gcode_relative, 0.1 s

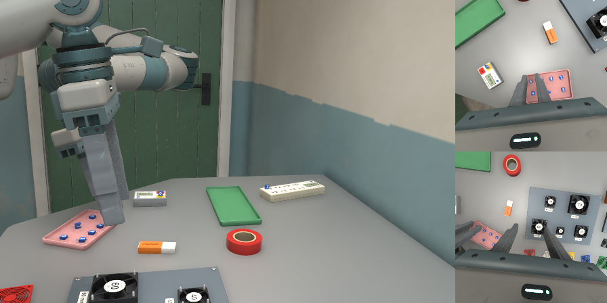R 719 -148 128, 13 11 -99, 62 -79 0, 70. L 562 -4 35, 31 8 -95, 26 -97 0, 21. Camera 1075 -509 332, -45 86 -25, 88 47 4

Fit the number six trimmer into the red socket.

T2 G91 G1 X0.0 Y-0.2 Z-1.0 A0.5 B-0.4 C0.0 S15.5
